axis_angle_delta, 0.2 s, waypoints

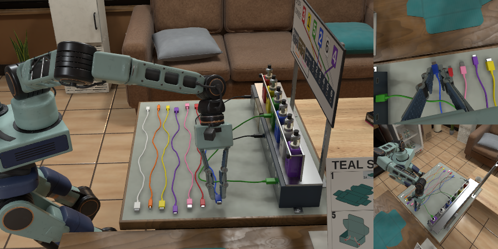R 378 -504 827, -16 -40 -90, -93 37 0, 16. Base. Camera -139 -1312 1623, 40 75 -52, 87 -49 -3

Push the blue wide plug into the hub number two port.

position: -0.1 0.0 1.0; rotation: 0.00 -0.04 1.00 12.5; gripper: 0.0
